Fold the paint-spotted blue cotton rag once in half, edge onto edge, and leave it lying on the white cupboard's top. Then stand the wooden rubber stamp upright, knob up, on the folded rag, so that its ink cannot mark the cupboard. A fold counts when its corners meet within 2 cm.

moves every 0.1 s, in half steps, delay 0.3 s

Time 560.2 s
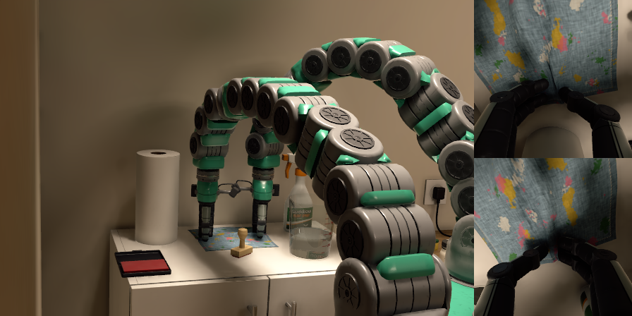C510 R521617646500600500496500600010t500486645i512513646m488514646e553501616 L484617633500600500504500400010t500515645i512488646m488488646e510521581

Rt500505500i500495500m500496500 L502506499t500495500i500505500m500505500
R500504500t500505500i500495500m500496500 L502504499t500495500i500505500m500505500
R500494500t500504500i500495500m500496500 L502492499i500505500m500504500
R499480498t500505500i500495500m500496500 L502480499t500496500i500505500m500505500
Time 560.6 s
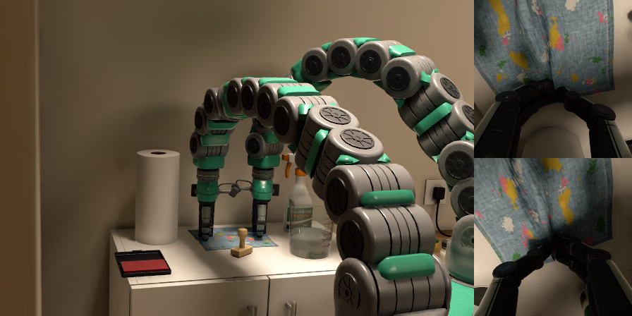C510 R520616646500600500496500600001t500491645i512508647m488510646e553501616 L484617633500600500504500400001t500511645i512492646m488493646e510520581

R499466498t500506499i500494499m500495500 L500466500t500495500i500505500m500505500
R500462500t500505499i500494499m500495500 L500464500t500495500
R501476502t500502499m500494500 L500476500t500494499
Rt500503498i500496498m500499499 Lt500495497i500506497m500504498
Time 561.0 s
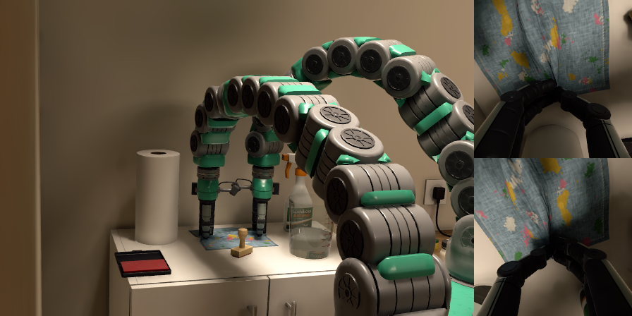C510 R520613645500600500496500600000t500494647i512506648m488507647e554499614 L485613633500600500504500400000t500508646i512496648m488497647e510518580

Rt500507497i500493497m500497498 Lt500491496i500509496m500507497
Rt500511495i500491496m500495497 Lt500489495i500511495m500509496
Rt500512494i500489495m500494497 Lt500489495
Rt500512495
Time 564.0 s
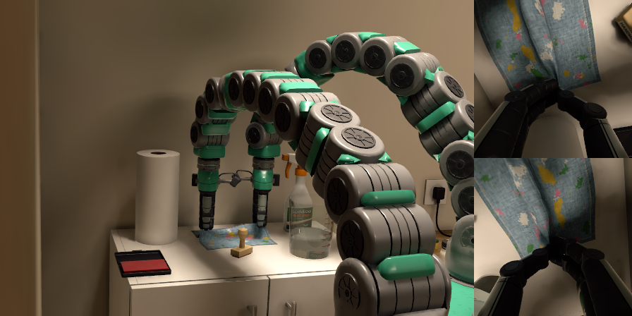C510 R520607647498600504495496600000t500496646i512505648m488502645e555495612 L484607634498600505504505400000t500504646i512499647m488499647e511514578

R487452553541484508500 L481448552551500517500
R484464553541484508500 L481466552551500517500t500501500i500497500m500497500
R487480543536488506500 L485480541546500514500
R492496528529492504500 L494494526535500510500i500497500m500497500
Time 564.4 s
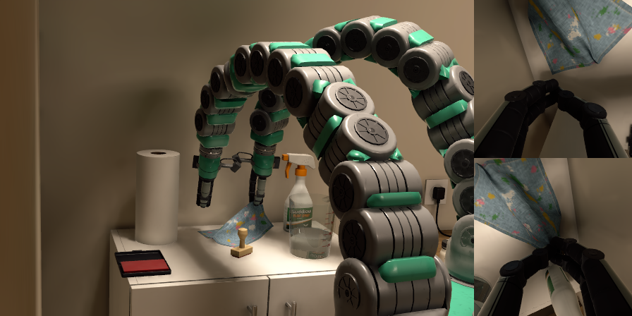C510 R516593659488593535484463592000t500496646i512505648m488502645e557488599 L480594647486589543501544410000t500504646i512499647m488499647e513501567

R498504513517496501500 L494500515521500506500
R498502504 L498502504508500504500
hold
R500500500501498502500 Lt500499499i500500499m500501499
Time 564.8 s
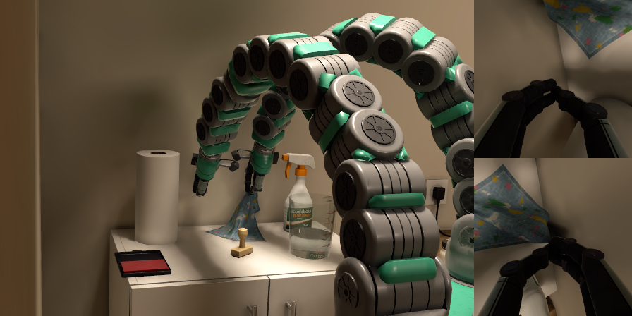C510 R515592665484585550480448583000t500496646i512505648m488502645e555491592 L478592652480577560497561421000t500505646i512496647m488496647e512502562

hold
R500500500500500500500 Li500501499
Lt500498499m500501499
Li500502499m500502499
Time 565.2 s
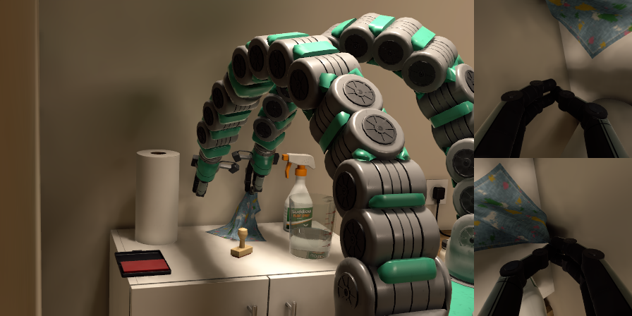C510 R515592665483585550480447582000t500496646i512505648m488502645e555491591 L478592652480577561497562421000t500505645i512496646m488496646e512502562

hold
Lt500498499
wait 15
Li500501500
hold
hold
Lm500501500
hold
hold
hold
Lt500499499
hold
hold
Lt500498499
Lm500502499
hold
hold
hold
Li500502499
hold
hold
L503502500
L516506494498506494500t500500499i500499500m500499500
L534512487494512490500t500508501i500491501m500492501
L554516478493518485500t500515501i500485501m500485501
L572522471490522482500t500516501i500486500m500486500
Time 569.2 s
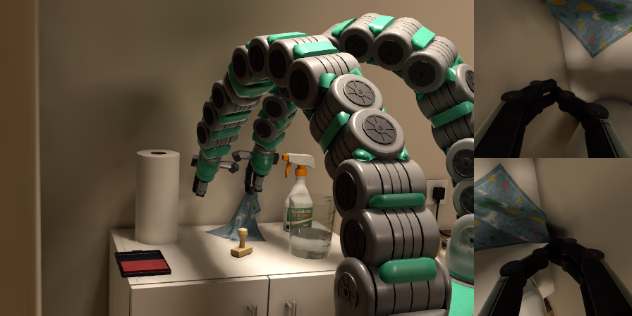C510 R515592665483585550480447583000t500496646i512505648m488502645e555491591 L479592652480577561497562421000t500505645i512497646m488497646e512502561

L581522466488524479500i500488500m500488500
L581520466488524479500
L582522464489524478500i500496500
L579526467489524478500
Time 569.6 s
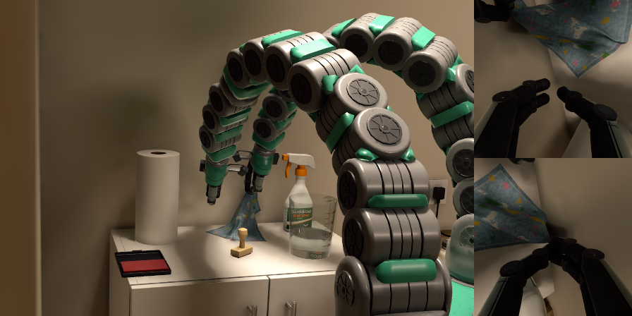C510 R515592665483585550480447583000t500496646i512505648m488502645e555491591 L494596646500582557492557418020t500520645i512483646m488483646e509503557

L576532475488526479500
L563536488489524481500
L540534500490520482500
L518526511493516485500
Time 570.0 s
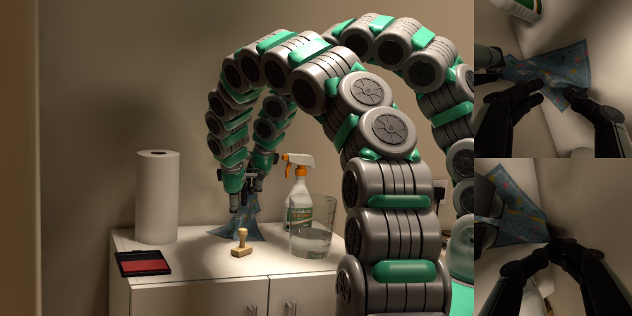C510 R515592665483585550480447583000t500496646i512505648m488502645e555491591 L510601640520584550487553416026t500522645i512479646m488479647e508506555

L502514512496508493500
hold
hold
hold
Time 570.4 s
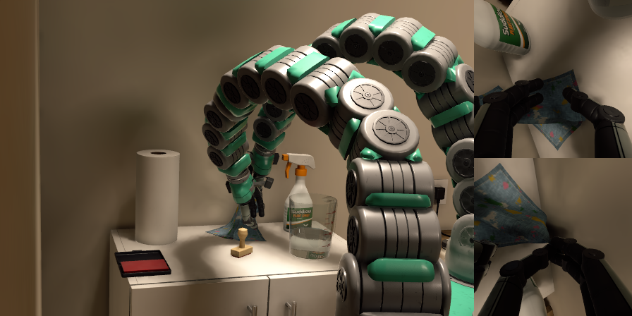C510 R515592665483585550480447583000t500496646i512505648m488502645e555491591 L517607640535584541481550415026t500522645i512479646m488479647e507514561

L506518508
L512538514
L509538514
L505526509500500500500
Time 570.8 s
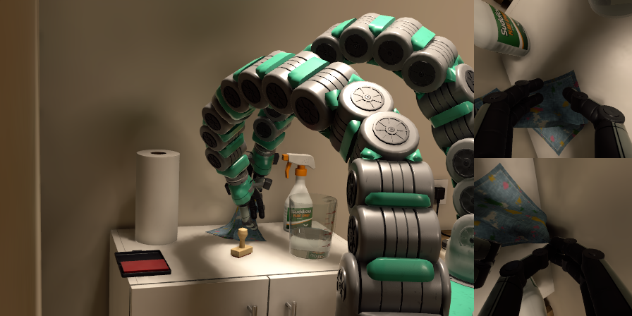C510 R515592665483585550480447583000t500496646i512505648m488502645e555491591 L518609641536584541481549415026t500522645i512479646m488479647e508515562

R500500497497500500500 L500514500
R502502493496502498500 L494506490
R502504487490502498500 L485502476
R504506481486504499500 L474502467498498501500t500504501
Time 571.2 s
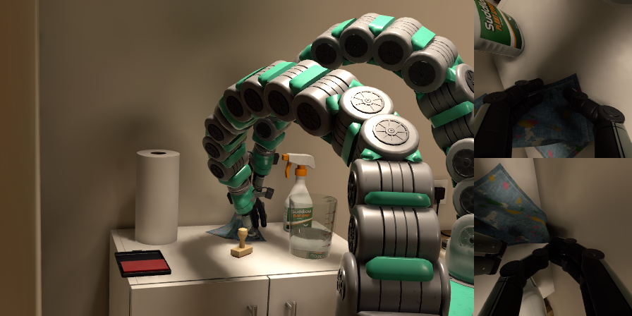C510 R515592665483585550480448583000t500496646i512505648m488502645e555491592 L519614643536584541481549415024t500520645i512479646m488479647e509519565

R506508476482506497500 L465502462498494507500
R507510471478506495500 L461502460496488511500t500505502
R508514467475506495500 L456502461495486512500t500506502
R508520467476506497500 L449502467493486511500t500506502
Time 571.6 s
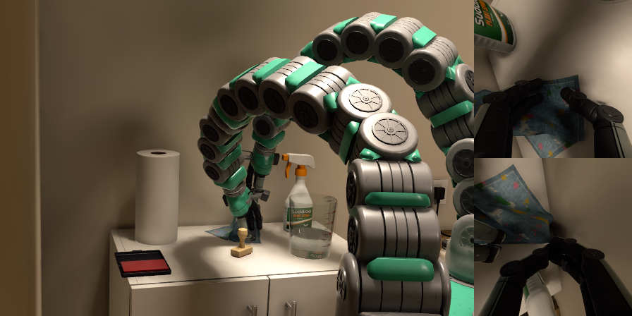C510 R516593661486590542482456588000t500496646i512505648m488502645e556489594 L514615637533585541482548414023t500519644i512479646m488479647e505517559

R507522468476508494500 L449504470492486512500t500506502
R507522471476508494500 L445504476492484512500t500507502
R505522475478506495500 L448504481492486509500
R503522479481506496500 L453504485492488509500t500508502
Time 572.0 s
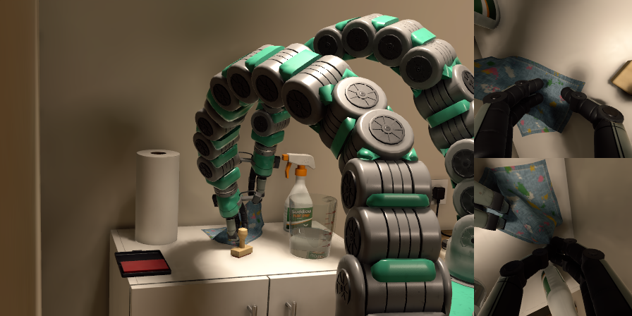C510 R517597653492596526485473595000t500496646i512505648m488502645e557489600 L504615629521589540487543411023t500519645i512479646m488479647e502512555

R503520485485504494500 L461504488494492508500t500508503
R504518489487504498500 L472502492495494504500t500508503
R500510494490504498500 L483494496497496503500t500508502
R500502500490506498500 L490482503497498503500t500508502
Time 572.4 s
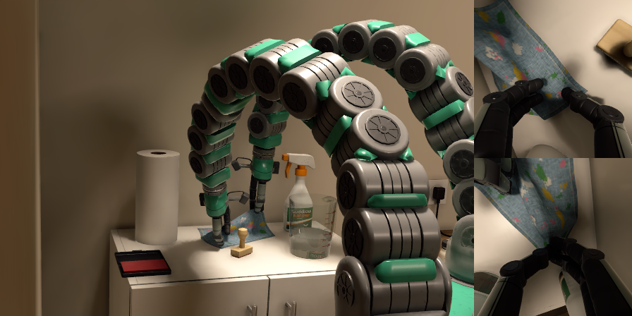C510 R519602648496599513488487598000t500496646i512505648m488502645e556491606 L493615625512592537492538408025t500521645i512479646m488479647e501509555

R498498501490506498500 L487466516488496502500
R498498501490506498500 L481454527478494505500t500497499
R500500503492506496500 L476458531474492506500t500494498
R501500502492506496500 L473464536472492508500
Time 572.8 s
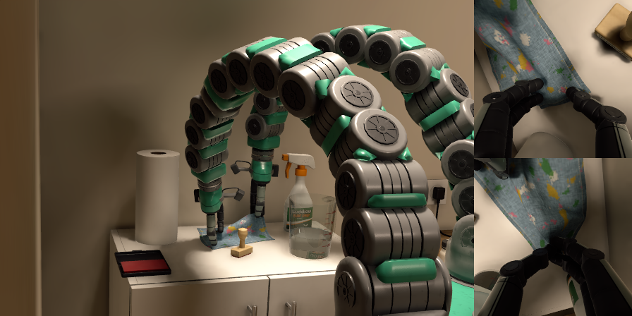C510 R519603647498600505492495600000t500496646i512505648m488502645e556493610 L490611626510594533495534406032t500528647i512479646m488479647e502506557

L474474535472492508500
L479488528474492506500
L483496520477492507500t500499500e519550560
L490502513481492506500
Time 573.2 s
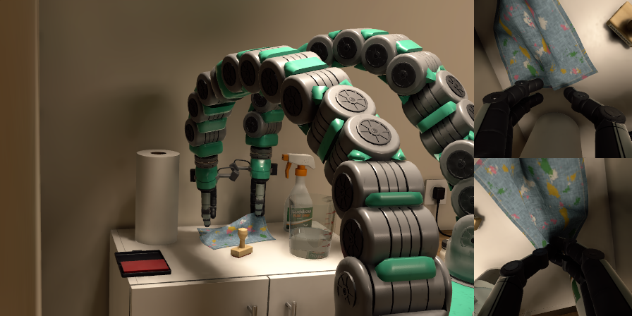C510 R519603647500600500496500600000t500496646i512505648m488502645e555494613 L484603632504599514499514401027t500523645i512479646m488479647e508508571

L496502508490496503500
hold
L500502500498500501500
hold
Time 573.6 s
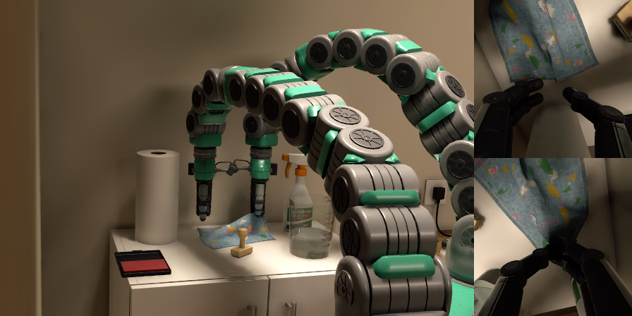C510 R519603647500600500496500600000t500496646i512505648m488502645e555494613 L482603635500600500504500400026t500522645i512479646m488479647e511517581

L500500500
hold
L503506500
L514520501
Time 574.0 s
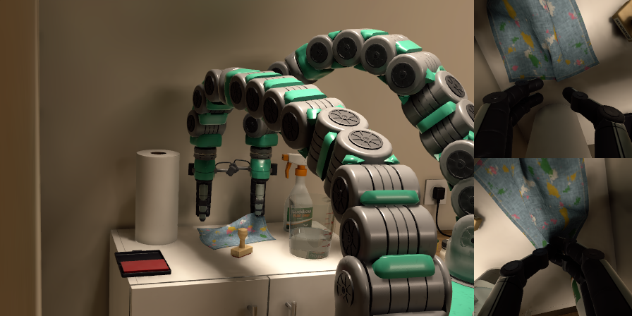C510 R519603647500600500496500600000t500496646i512505648m488502645e555494613 L482603635500600500504500400026t500522645i512479646m488479647e511517582

L523536502
L518544503
L510544502
L506538500
L503530500
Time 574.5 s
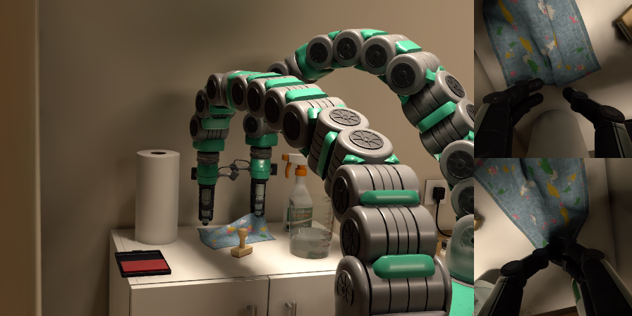C510 R519603647500600500496500600000t500496646i512505648m488502645e555494613 L485608635500600500504500400026t500522645i512479646m488479647e513519583

L500522500
L499516498
hold
hold
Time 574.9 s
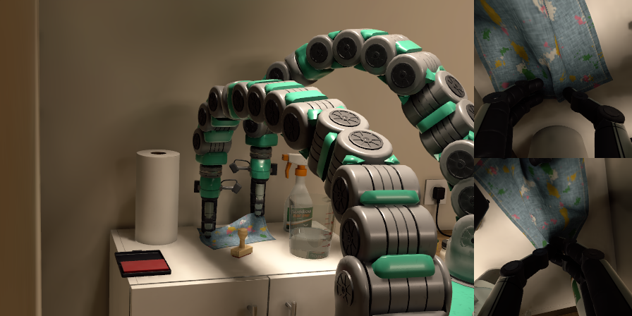C510 R519603647500600500496500600000t500496646i512505648m488502645e555494613 L486616636500600500504500400026t500522645i512479646m488479647e513523584

hold
R500502500 L502506499t500495500i500504500m500505500
R500504500
R500504500 Li500504500
R500504500 L502504499t500496500i500504500m500504500
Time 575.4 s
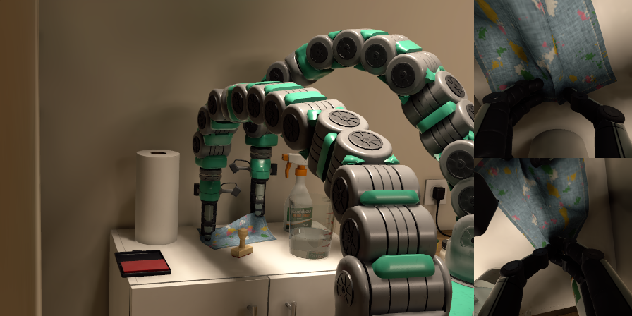C510 R519603647500600500496500600000t500496646i512505648m488502645e555494613 L486617636500600500504500400024t500521645i512479646m488480646e513523583

R500504500 Lt500496500i500504500m500504500
R500504500 Lt500496500i500504500m500504500
R500504500 Lt500496500i500504500m500504500
R500506500 L502504499t500496500i500504500m500504500
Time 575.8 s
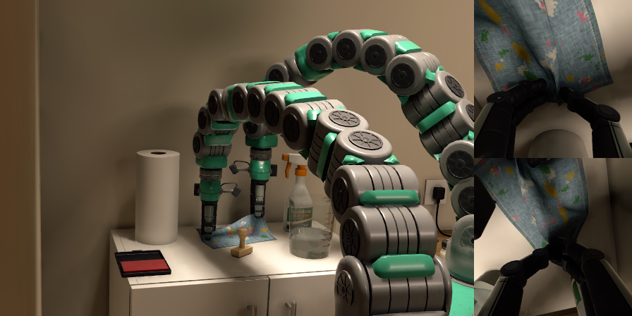C510 R519604647500600500496500600000t500496646i512505648m488502645e555494613 L486617636500600500504500400013t500516645i512485646m488485646e513523584

Lt500496500i500504500m500504500
R500504500 Lt500496501i500504501m500504501
R500504500 Lt500496501i500504501m500504501
R500504500 Lt500496500i500504500m500504500
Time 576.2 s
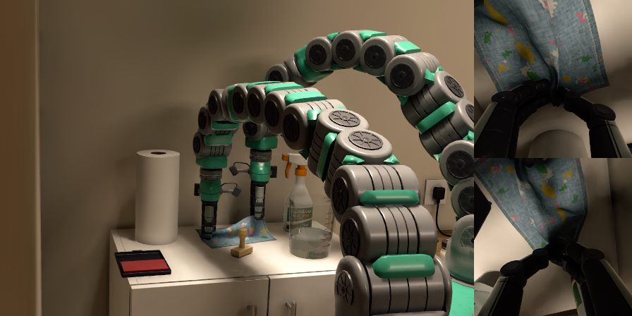C510 R519605647500600500496500600000t500496646i512505648m488502645e555495614 L486617636500600500504500400004t500511645i512489646m488490646e513523584

R500504500 L502506499t500495500i500506500m500506500
R502504499 L502504499t500494500i500506500m500506500
R502504499 L499492498t500499500
R502504499 L497480497t500497499i500503499m500503499
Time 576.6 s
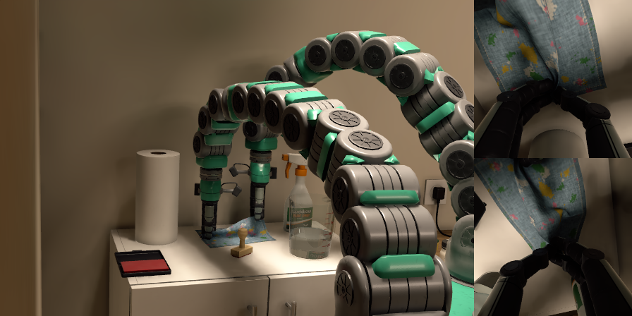C510 R519606647500600500496500600000t500496646i512505648m488502645e554496614 L486616636500600500504500400000t500508646i512493647m488493647e513523583

R504502499 L496466495t500492496i500506497m500507497
R506502498 L496458495t500488495i500508496m500509496
L496462498t500486494i500510496m500510495
R502502499 L497474500
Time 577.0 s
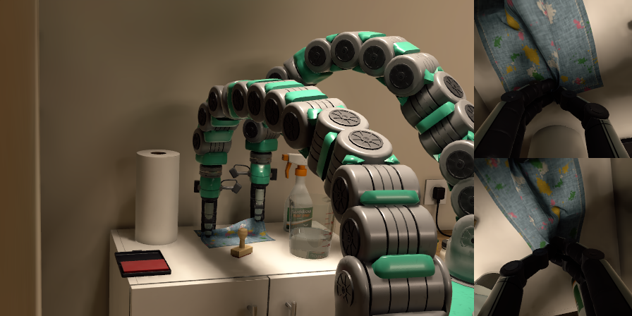C510 R519606647500600500496500600000t500496646i512505648m488502645e555496614 L486611635500600500504500400000t500508647i512494648m488494648e513520583

R502502499 L497488500
L500496500
hold
hold
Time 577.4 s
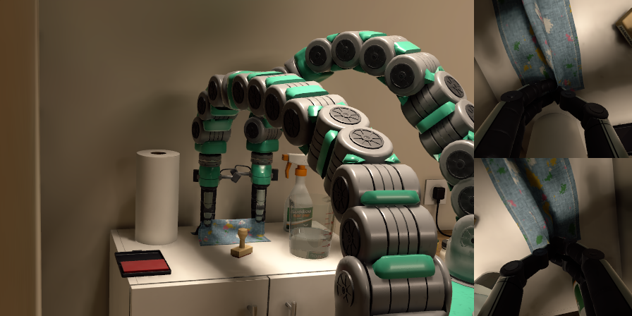C510 R520606647500600500496500600000t500496646i512505648m488502645e555496614 L485607635500600500504500400000t500507647i512494648m488494648e513517581

R498484507514496504500 L495482507518500506500
R497466515529490510500 L493466516536500512500
R492450531537486510500 L490452529546500514500
R486442546539486509500 L487444543550500515500
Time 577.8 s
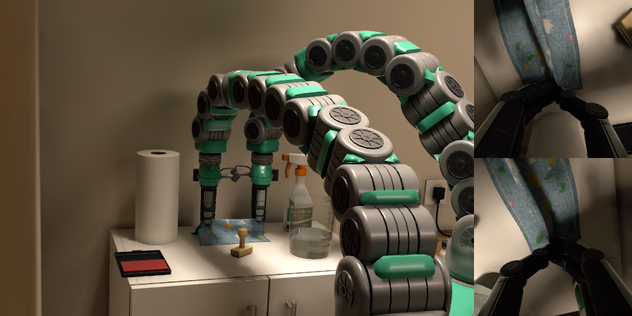C510 R520606647499600504495496600000t500496646i512505648m488502645e555495612 L485605636498600505504505400000t500507647i512494648m488494648e513514579

R484452553541484508500 L480450551553500516500
R483462554543484508500 L480464554553500516500
R486476546539486506500 L484478543546500514500
R492492531531490505500 L488490529536500512500
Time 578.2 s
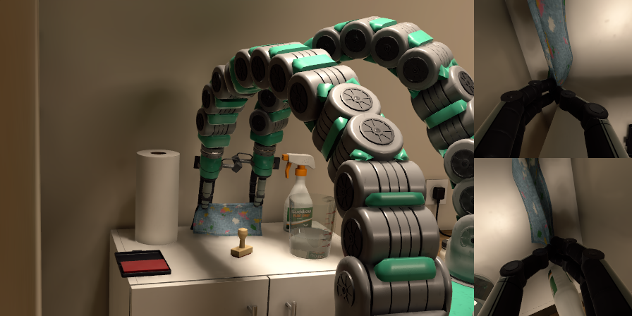C510 R517595657490595530485468594000t500496646i512505648m488502645e557489600 L481595645487592538501539408000t500507647i512494648m488494648e513502567

R496500517518494503500 L494502515522500508500
R498500507508498501500 L497502505511500504500
hold
hold
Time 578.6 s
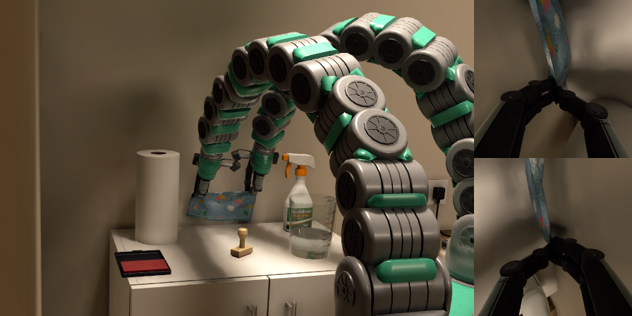C510 R514591665483585550480448583000t500496646i512505648m488502645e555491592 L479592653480577560497561421000t500507647i512494648m488494648e512502562

L498498501
hold
hold
hold
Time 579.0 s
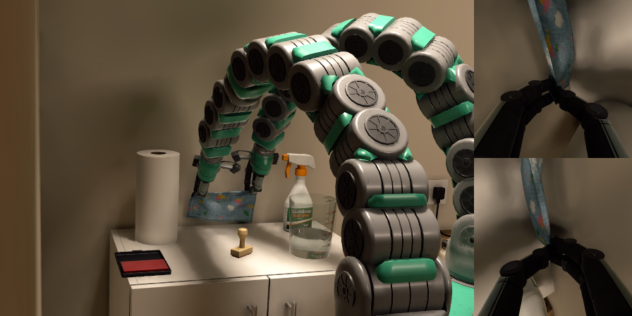C510 R514591665484585550480447583000t500496646i512505648m488502645e554491591 L479592652480577561497561421000t500507647i512494648m488494648e512503561

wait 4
R504516489 L504516489
R508532475 L508530475
R513534460 L512532458
R520530446497500500500 L517530443497500500500
R521532438494500500500 L519532439496500498500
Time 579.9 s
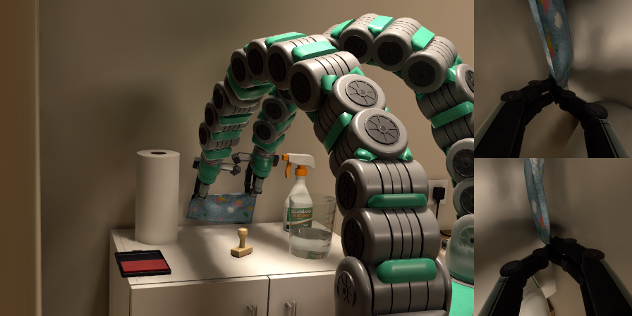C510 R515595662483585550480447583000t500496646i512505648m488502645e553493589 L479595650480577561497562421000t500507647i512494648m488494648e512503560

R518536438493500498500 L521540438492500496500
R517544443492500496500 L517546443492500496500
R514548449492500496500 L517550449490500495500
R512548456490500495500 L515548456489500496500
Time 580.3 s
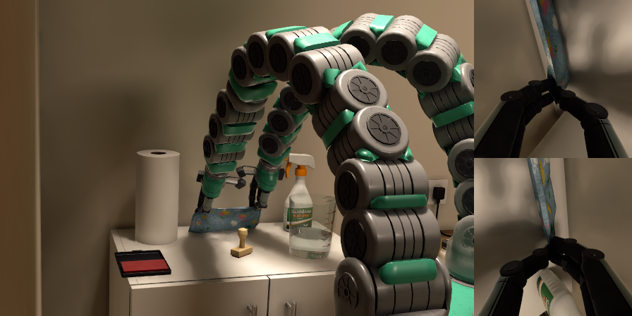C510 R520603648484587547480450584000t500496646i512505648m488502645e553494581 L484603636480579558498559419000t500507647i512494648m488494648e512502555

R512542464489500496500 L513540466490500498500
R508530475 L508532475493500498500
R504518486494500500500 L506520485495500497500
R500508494 L502510493
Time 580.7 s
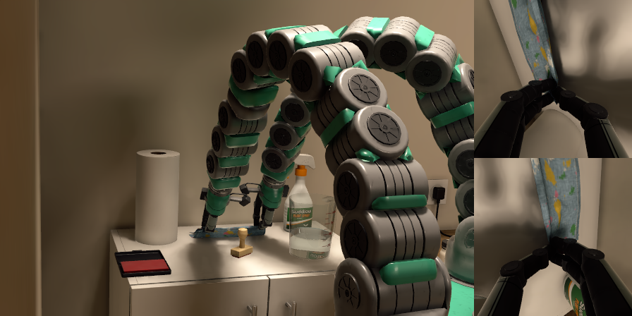C510 R522612640486590542479456587000t500496646i512505648m488502645e551498579 L487612628482582554499554416000t500507647i512494648m488494648e513504554

hold
hold
hold
Rt500508496i500492496m500498499 Lt500490495i500508496m500508496
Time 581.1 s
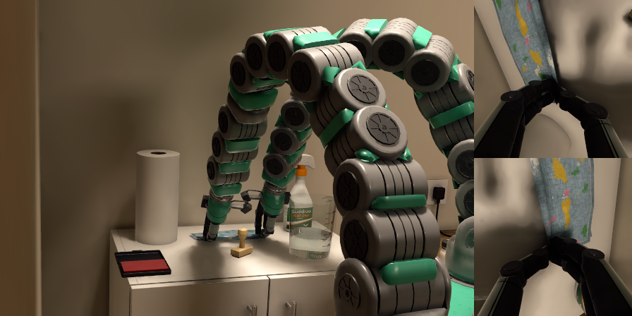C510 R523615638486591540478458588000t500496646i512505648m488502645e551499580 L488615626483584552500553415000t500507647i512494648m488494648e512506554

R500498500t500497498i500501498m500506500 L500498500t500500498i500499498m500499498
R500496500t500486500i500512499m500514501 L500496500t500511499i500489499m500489499
R500492500t500482500i500516499m500514501 L500494500t500515499i500485499m500485499
R498474501t500483501i500516500m500515502 L500486500t500515500i500486500m500485500
R497450503t500491500i500509500m500509501 L500478503t500508500i500492500m500491500
R498420507493500498500t500497500i500503500 L495470512497500500500m500497500
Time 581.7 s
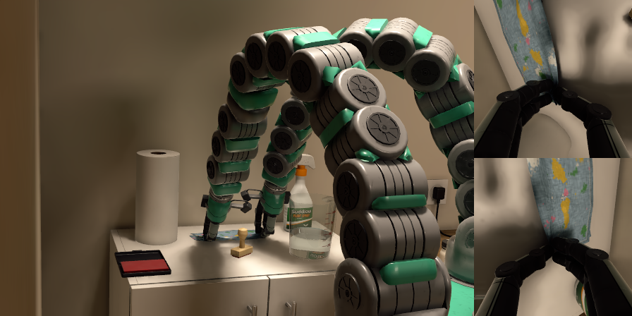C510 R523614638486591540478458588009t500486645i512513647m488512646e551498580 L488614626483584552500553415010t500515646i512487647m488487646e512505554

R503400510486500496500 L487468524493498501500
R529396507481502493500 L480482538490498501500
R558400498475502489500t500501500 L476500546488500502500
R578406489473500489500e596426542 L475508550486500502500
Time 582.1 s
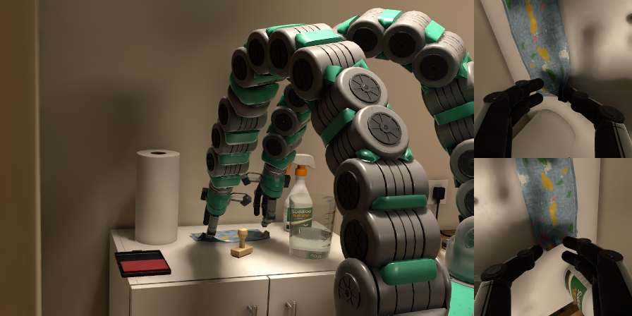C510 R523595639488593534478464590026t500477646i512521647m488520647e559486582 L486608630483586549500549413026t500523646i512479647m488479646e513502554

R582414483471500490500 L473502552486498502500
R580422480471502490500 L473494549487498503500
R571428479473502489500 L477494543488498502500
R554446480475500489500 L483494533490498501500
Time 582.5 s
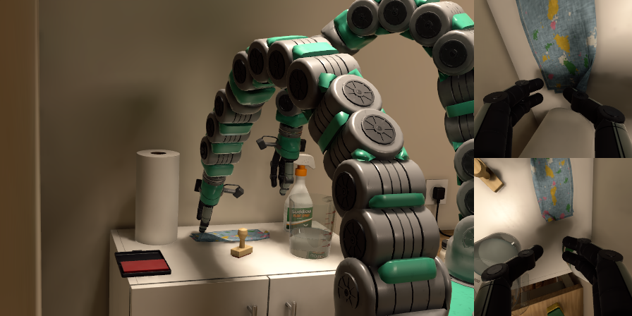C510 R537578637493598518476480595026t500478646i512521647m488521647e579471590 L481609639483590540500541409026t500523646i512479647m488479646e513506565

R537466485479500491500 L490500519491500502500
R519484492 L495498512
L500500503498500501500
hold
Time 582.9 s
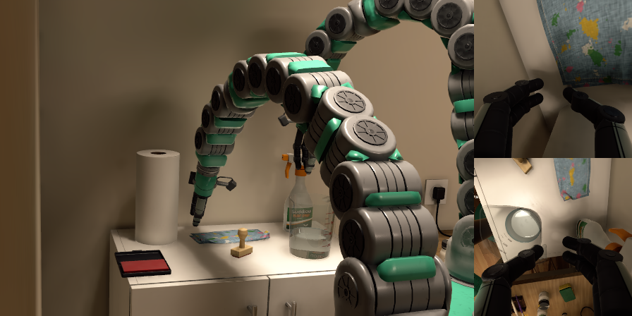C510 R549566632499600502476498597026t500478646i512521647m488521647e590464594 L477608646481593533501534406026t500523646i512479647m488479646e513511573

hold
hold
hold
L497512505
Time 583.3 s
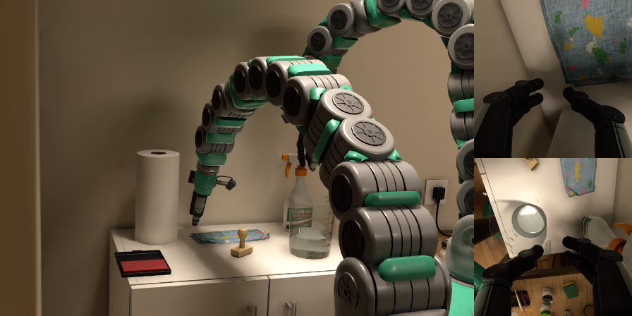C510 R550565632500600500476500597026t500478646i512521647m488521647e590464594 L477608646481593532501533406026t500523646i512479647m488479646e513511574

L495522510
L496528508
L500530506
L500526503
L500518500
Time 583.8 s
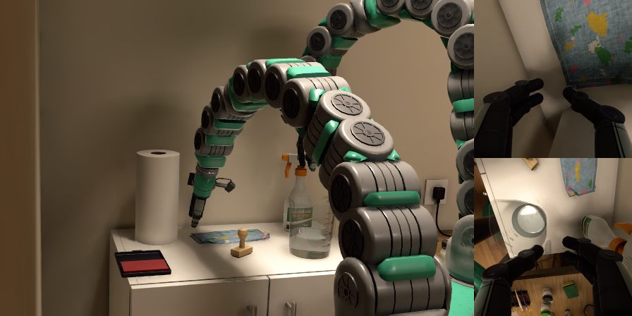C510 R550565632500600500476500597026t500478646i512521647m488521647e590464594 L476611647481593532500533406026t500523646i512479647m488479646e513514576

L499508498
L500506497
L499504493
L499504490
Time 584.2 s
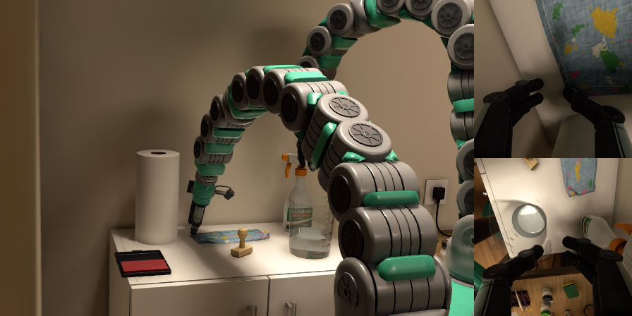C510 R550565632500600500476500597026t500478646i512521647m488521647e590464594 L476615648481593532500533406025t500521645i512479647m488479646e512517576

L499504490
L499504490t500503501
hold
L500502494t500504502
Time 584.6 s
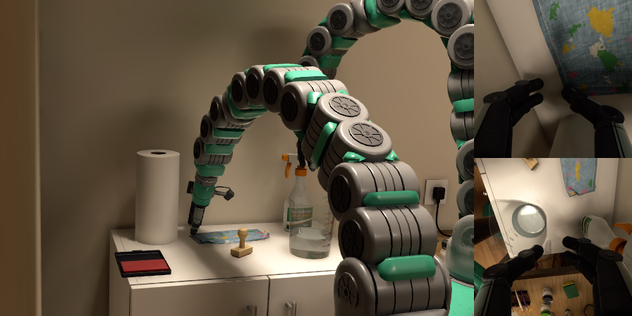C510 R550565632500600500476500597026t500478646i512521647m488521647e590464594 L476615646481593532500533406024t500520645i512479647m488479646e512516575

L500490497
L500476497t500505502
L500460494t500502500
L499454490t500499499
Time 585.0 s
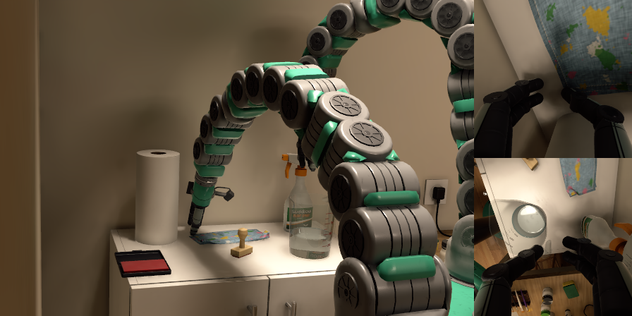C510 R550565632500600500476500597026t500478646i512521647m488521647e590464594 L476615645481593532500533406025t500521645i512479647m488479646e512515575

L499468493
hold
Lt500499500
hold
